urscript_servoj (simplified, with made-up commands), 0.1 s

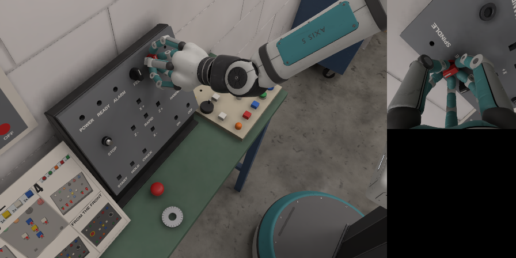R joints -31 26 111 -124 36 52, 716 254 299, 93 -1 -37, 1 100 0, 21, tips 0 -19 145, 23 -7 147, 11 15 145, -11 15 145, -24 -7 147. Torso joints 774. Base. Camera 341 665 831, 30 -47 -83, -82 -58 4
servoj([-0.5436, 0.4508, 1.9427, -2.1578, 0.6289, 0.9126])
rq_move(221)
set_thumb([0.000, -0.019, 0.145])
set_index([0.023, -0.007, 0.147])
set_middle([0.011, 0.015, 0.145])
set_ring([-0.011, 0.015, 0.145])
set_little([-0.024, -0.007, 0.147])
set_torso([0.774])
set_base([0.000, 0.000, 0.0000])

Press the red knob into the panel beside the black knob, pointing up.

rq_move(210)
set_thumb([0.000, -0.022, 0.146])
set_index([0.022, -0.007, 0.147])
set_middle([0.013, 0.018, 0.146])
set_ring([-0.013, 0.018, 0.146])
set_little([-0.022, -0.007, 0.148])
set_base([0.000, 0.000, 0.0003])
